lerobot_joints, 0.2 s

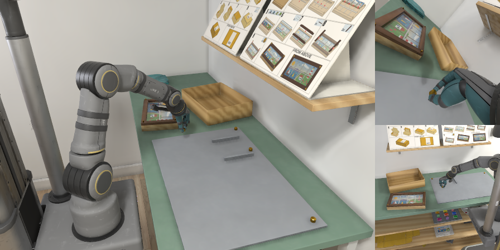R joints -51 14 -9 109 17 20 -20, 399 349 79, 2 2 -100, 66 75 3, 2, tips 13 30 104, 13 51 105, 6 37 53. Torso joints 437. Base. Camera 183 -681 631, 20 87 -45, 97 -24 -3
{"j1.pos": -51.5, "j2.pos": 14.3, "j3.pos": -9.4, "j4.pos": 108.5, "j5.pos": 17.0, "j6.pos": 19.6, "j7.pos": -19.6, "grip.pos": 2, "thumb_x.pos": 13.0, "thumb_y.pos": 29.7, "thumb_z.pos": 104.3, "index_x.pos": 13.0, "index_y.pos": 50.8, "index_z.pos": 105.3, "middle_x.pos": 5.6, "middle_y.pos": 37.0, "middle_z.pos": 53.0, "t1.pos": 436.7, "forward.pos": 0.0, "left.pos": 0.0, "turn_left.pos": 0.0}

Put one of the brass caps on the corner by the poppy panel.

{"j1.pos": -67.1, "j2.pos": 18.0, "j3.pos": -13.1, "j4.pos": 103.9, "j5.pos": 6.4, "j6.pos": 19.6, "j7.pos": -2.4, "grip.pos": 0, "thumb_x.pos": 13.9, "thumb_y.pos": 43.0, "thumb_z.pos": 99.1, "index_x.pos": 15.0, "index_y.pos": 37.3, "index_z.pos": 100.5, "middle_x.pos": 5.6, "middle_y.pos": 37.0, "middle_z.pos": 52.9, "t1.pos": 436.7, "forward.pos": 0.0, "left.pos": -0.2, "turn_left.pos": 0.0}
